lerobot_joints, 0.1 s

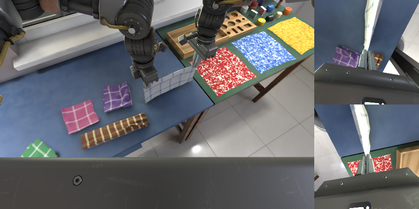R joints 103 16 -120 85 -63 16 41, 578 -165 911, -1 3 -100, 88 47 0, 2. L joints 99 6 -108 103 -70 4 125, 469 39 911, 2 -3 -100, -88 -47 0, 2. Torso joints 731. Base. Head 0 62. Camera 115 0 1408, 47 0 -88, 0 -100 0
{"right_j1.pos": 102.9, "right_j2.pos": 16.4, "right_j3.pos": -120.3, "right_j4.pos": 85.3, "right_j5.pos": -63.2, "right_j6.pos": 15.7, "right_j7.pos": 41.2, "right_grip.pos": 2, "left_j1.pos": 99.1, "left_j2.pos": 6.0, "left_j3.pos": -107.7, "left_j4.pos": 103.1, "left_j5.pos": -70.2, "left_j6.pos": 4.0, "left_j7.pos": 124.8, "left_grip.pos": 2, "t1.pos": 731.2, "forward.pos": 0.0, "left.pos": 0.0, "turn_left.pos": 0.0, "pan.pos": -0.1, "tilt.pos": 61.9}

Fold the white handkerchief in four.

{"right_j1.pos": 104.2, "right_j2.pos": 19.0, "right_j3.pos": -119.4, "right_j4.pos": 90.7, "right_j5.pos": -64.1, "right_j6.pos": 14.7, "right_j7.pos": 43.4, "right_grip.pos": 4, "left_j1.pos": 101.0, "left_j2.pos": 4.9, "left_j3.pos": -108.2, "left_j4.pos": 106.5, "left_j5.pos": -68.5, "left_j6.pos": 5.0, "left_j7.pos": 129.0, "left_grip.pos": 4, "t1.pos": 732.2, "forward.pos": 0.0, "left.pos": 0.0, "turn_left.pos": 0.0, "pan.pos": -0.2, "tilt.pos": 62.0}
